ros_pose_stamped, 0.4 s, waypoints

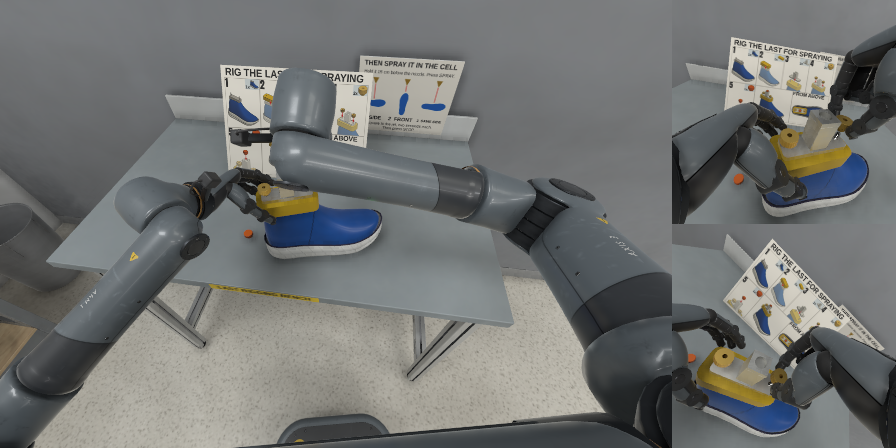R 554 23 225, 0 -1 -100, 100 -3 0, 9, tips 18 27 123, 25 61 125, 6 45 64, -14 43 56. L 543 108 167, 10 -70 -71, -99 -14 0, 84, tips 17 4 123, 28 -97 124, 6 -97 125, -17 -97 121. Base. Head -4 51. Camera 126 -5 594, 63 -5 -78, -7 -100 0
right_pose: {position: {x: 0.5538, y: 0.0226, z: 0.2249}, orientation: {x: 0.717, y: 0.697, z: -0.003, w: 0.003}}
right_gripper: {position: 0.0093}
right_thumb: {thumb_x: 0.0180, thumb_y: 0.0271, thumb_z: 0.1235}
right_index: {index_x: 0.0248, index_y: 0.0610, index_z: 0.1253}
right_middle: {middle_x: 0.0056, middle_y: 0.0448, middle_z: 0.0636}
right_ring: {ring_x: -0.0135, ring_y: 0.0426, ring_z: 0.0565}
left_pose: {position: {x: 0.5431, y: 0.1080, z: 0.1668}, orientation: {x: 0.697, y: -0.607, z: 0.288, w: 0.251}}
left_gripper: {position: 0.0841}
left_thumb: {thumb_x: 0.0171, thumb_y: 0.0037, thumb_z: 0.1233}
left_index: {index_x: 0.0282, index_y: -0.0967, index_z: 0.1244}
left_middle: {middle_x: 0.0056, middle_y: -0.0971, middle_z: 0.1245}
left_ring: {ring_x: -0.0171, ring_y: -0.0970, ring_z: 0.1210}
base: {forward: 0.0000, left: 0.0000, turn_left: 0.000}
head: {pan: -0.071, tilt: 0.891}

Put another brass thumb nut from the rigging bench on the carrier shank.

right_pose: {position: {x: 0.5537, y: 0.0206, z: 0.2229}, orientation: {x: 0.717, y: 0.697, z: -0.002, w: 0.002}}
right_gripper: {position: 0.0000}
right_thumb: {thumb_x: 0.0230, thumb_y: 0.0475, thumb_z: 0.1172}
right_index: {index_x: 0.0228, index_y: 0.0406, index_z: 0.1171}
right_middle: {middle_x: 0.0056, middle_y: 0.0448, middle_z: 0.0635}
right_ring: {ring_x: -0.0134, ring_y: 0.0422, ring_z: 0.0564}
left_pose: {position: {x: 0.5435, y: 0.1080, z: 0.1662}, orientation: {x: 0.695, y: -0.609, z: 0.288, w: 0.251}}
left_gripper: {position: 0.0839}
left_thumb: {thumb_x: 0.0172, thumb_y: 0.0038, thumb_z: 0.1233}
left_index: {index_x: 0.0281, index_y: -0.0967, index_z: 0.1239}
left_middle: {middle_x: 0.0056, middle_y: -0.0968, middle_z: 0.1245}
left_ring: {ring_x: -0.0176, ring_y: -0.0977, ring_z: 0.1211}
head: {pan: -0.069, tilt: 0.890}
